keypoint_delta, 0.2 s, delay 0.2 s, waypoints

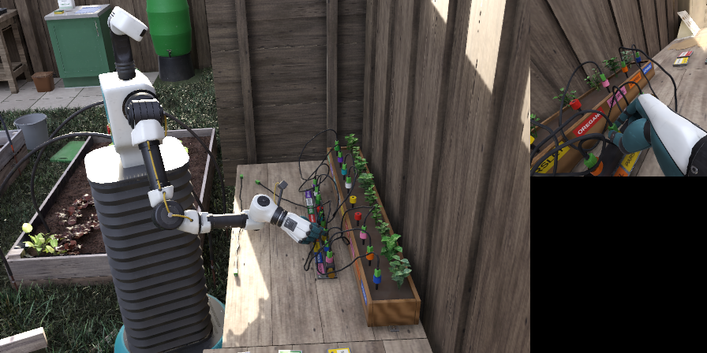R 136 997 1471, 80 54 26, 37 -10 -93, 1, tips 19 35 124, 16 56 125, 7 45 63, -10 43 56, -22 42 51. Base. Camera 1066, -3 47 88, 100 6 0

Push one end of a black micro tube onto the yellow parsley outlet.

R500509494499498505497498514t500526489i506473487m500500500r500500500l501499501 B500501500
